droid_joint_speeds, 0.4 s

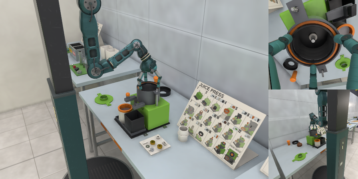R joints 7 -7 128 -23 -87 -147, 366 -77 255, 1 1 -100, -70 71 0, 104, tips 0 -61 153, 52 30 153, -52 30 153. Torso joints 811. Base. Camera -227 -1144 860, 38 80 -46, 90 -44 -2

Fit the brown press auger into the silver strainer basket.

[-0.06, 0.10, 0.10, 0.02, -0.18, -0.10, 0.47, 0.000, 0.037, 0.000, -0.031, -0.019, 0.000, 0.030, -0.019, 0.000, 0.000, 0.000, 0.000, 0.000]
